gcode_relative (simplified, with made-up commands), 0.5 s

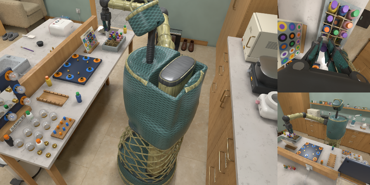R 800 -380 186, 0 1 -100, -93 -38 0, 18. Base. Camera -458 755 1015, 43 -57 -70, -78 -63 2

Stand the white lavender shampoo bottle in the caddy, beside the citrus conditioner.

G91 G1 X-0.6 Y-1.1 Z-42.6 A0.0 B0.0 C0.0 S11.4
